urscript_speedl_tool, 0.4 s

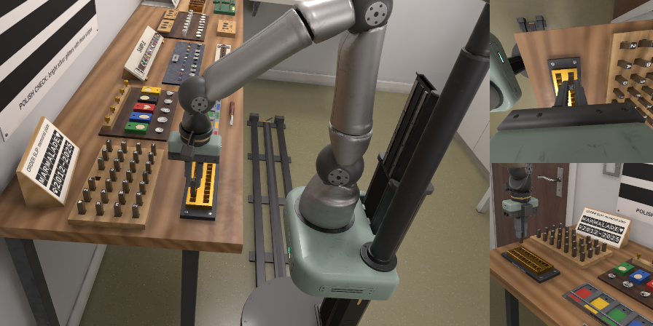R -53 601 705, 0 100 0, -100 0 -1, 11. Base. Camera 687, 7 60 79, 99 -11 0

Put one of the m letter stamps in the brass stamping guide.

speedl(in_tool([0.001, -0.001, 0.068, 0.00, 0.00, 0.00]), a=5)
rq_move(254)
set_base([0.000, 0.000, 0.000])
